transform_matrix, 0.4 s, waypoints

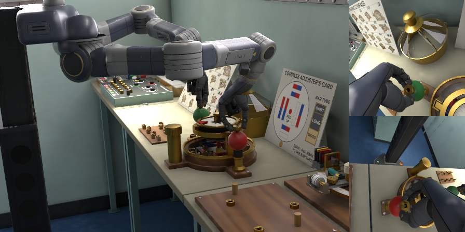R 500 -254 154, 16 -14 -98, -75 63 -21, 21, tips 14 29 124, 24 65 125, 7 65 126, -10 40 64, -21 39 58. L 495 62 154, -11 -18 -98, -52 -82 21, 22, tips 16 -28 124, 24 -65 126, 6 -65 126, -10 -40 65, -21 -39 59. Base. Camera -53 -1599 588, 25 93 -26, 96 -28 -6
right matrix: -0.642 -0.750 0.155 0.500 -0.766 0.627 -0.139 -0.254 0.007 -0.209 -0.978 0.154; gripper: 0.021; thumb: 0.014 0.029 0.124; index: 0.024 0.065 0.125; middle: 0.007 0.065 0.126; ring: -0.010 0.040 0.064; little: -0.021 0.039 0.058
left matrix: 0.844 -0.525 -0.112 0.495 -0.537 -0.825 -0.178 0.062 0.001 0.210 -0.978 0.154; gripper: 0.022; thumb: 0.016 -0.028 0.124; index: 0.024 -0.065 0.126; middle: 0.006 -0.065 0.126; ring: -0.010 -0.040 0.065; little: -0.021 -0.039 0.059
base: 0.000 0.000 0.000

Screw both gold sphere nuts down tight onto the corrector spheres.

right matrix: -1.000 -0.021 0.003 0.500 -0.021 0.978 -0.209 -0.253 0.001 -0.209 -0.978 0.154; gripper: 0.006; thumb: 0.016 0.042 0.120; index: 0.023 0.059 0.124; middle: 0.006 0.058 0.123; ring: -0.010 0.040 0.060; little: -0.020 0.039 0.054
left matrix: 0.154 -0.966 -0.208 0.496 -0.988 -0.150 -0.036 0.062 0.003 0.211 -0.977 0.154; gripper: 0.007; thumb: 0.016 -0.042 0.121; index: 0.023 -0.060 0.124; middle: 0.006 -0.058 0.124; ring: -0.010 -0.040 0.061; little: -0.020 -0.040 0.055
base: 0.000 0.000 0.001
